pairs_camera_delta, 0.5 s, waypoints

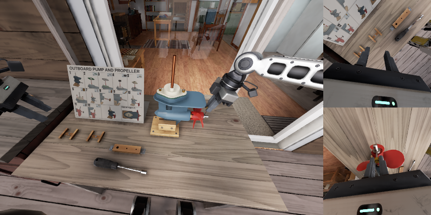R 207 1 474, -27 66 71, -11 71 -70, 13. L -407 19 372, 31 56 76, 42 64 -64, 42. Base. Head 5 45. Camera 509, 0 -71 -71

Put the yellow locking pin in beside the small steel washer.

R: position x=+0 y=+1 z=+5 rotation rx=-0.3 ry=-0.1 rz=+0.0 grip=-13 | L: position x=+0 y=+0 z=+0 | base forward=+0 left=+0 turn_left=+0.0
